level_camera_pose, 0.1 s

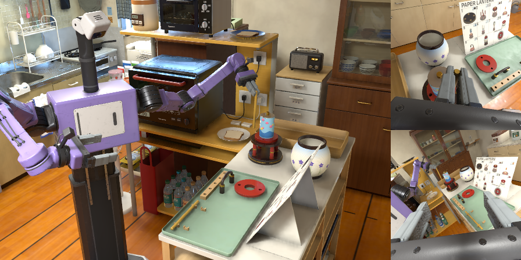R -289 563 1132, 77 15 62, 58 24 -78, 94. L 278 657 1890, 40 54 -74, -90 7 -43, 11. Base. Camera 1000, -1 41 91, 100 2 0
R428641533577515562558524422094 L569664723540554426410507457011 B500500500

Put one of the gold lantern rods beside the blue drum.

L579664732545546423413502450000
